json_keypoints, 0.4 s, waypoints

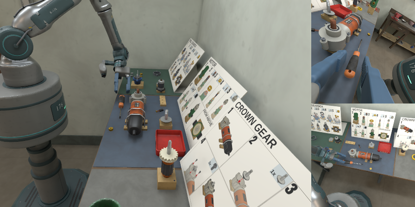R 438 95 74, 0 -82 -57, -99 -9 12, 44. Base. Camera 586 -845 513, 6 87 -48, 100 -4 4
{"arm": {"points": [437.7, 193.4, 142.3, 469.9, 97.8, 69.9, 406.7, 92.0, 77.7]}, "base": [0.0, 0.0, 0.000]}

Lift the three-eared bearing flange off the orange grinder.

{"arm": {"points": [439.0, 195.2, 150.7, 470.4, 98.6, 79.3, 407.1, 93.4, 87.0]}, "base": [0.1, -0.2, 0.000]}
